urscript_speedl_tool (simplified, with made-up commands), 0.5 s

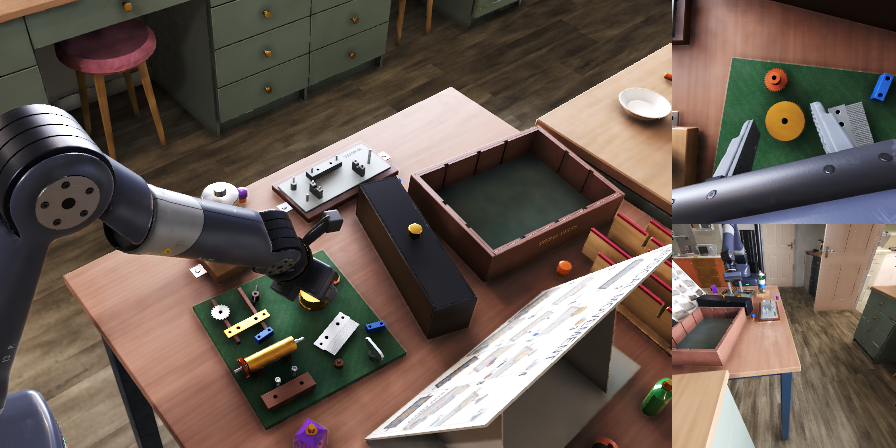R 9 853 693, 27 88 40, 83 0 -55, 58. Base. Camera 1745, 4 72 70, 100 -5 0

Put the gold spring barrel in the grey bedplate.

speedl(in_tool([-0.016, -0.002, 0.035, 0.00, 0.00, 0.00]), a=5)
rq_move(121)
set_base([0.000, 0.000, 0.000])
